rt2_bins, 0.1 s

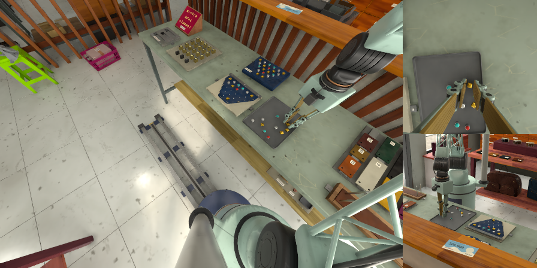R 565 51 893, 0 -1 -100, -52 -85 1, 22. Camera 33 243 1457, 38 24 -89, 52 -85 0

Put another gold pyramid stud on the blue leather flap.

0 128 128 127 128 128 128 223
